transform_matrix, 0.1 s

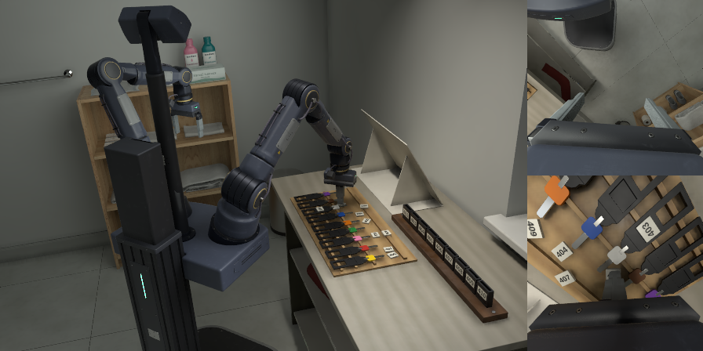R 497 -311 29, 0 0 -100, -15 99 0, 0. L 357 266 272, 0 0 -100, 0 100 0, 110. Base. Camera -1050 -1055 955, 74 52 -43, 54 -84 -8
right matrix: -0.989 -0.147 0.002 0.497 -0.147 0.989 0.002 -0.311 -0.003 0.002 -1.000 0.029; gripper: 0.000
left matrix: -1.000 0.000 -0.002 0.357 0.000 1.000 -0.001 0.266 0.002 -0.001 -1.000 0.272; gripper: 0.110
base: 0.000 0.000 0.000

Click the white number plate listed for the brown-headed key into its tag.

right matrix: -0.989 -0.148 0.003 0.497 -0.148 0.989 0.002 -0.311 -0.004 0.002 -1.000 0.025
left matrix: -1.000 0.000 -0.001 0.357 0.000 1.000 -0.001 0.266 0.001 -0.001 -1.000 0.272
